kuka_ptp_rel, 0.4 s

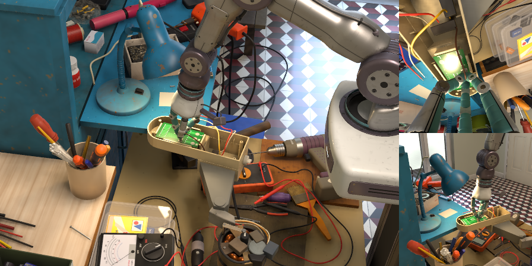R joints 13 59 102 10 -46, 457 -92 51, 15 -4 -99, 83 54 10, 0, tips 0 -4 124, 4 2 126, -4 2 125. Torso joints 686. Camera 310 1024 1103, 7 -73 -68, -99 -13 4

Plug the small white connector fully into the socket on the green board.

PTP_REL {A1 -0.10, A2 -0.53, A3 0.34, A4 0.19, A5 0.10}
GRIP(50.5)
SET_thumb({thumb_x 0.0, thumb_y 3.0, thumb_z -4.0})
SET_index({index_x -3.0, index_y -2.0, index_z -6.0})
SET_middle({middle_x 3.0, middle_y -1.0, middle_z -6.0})
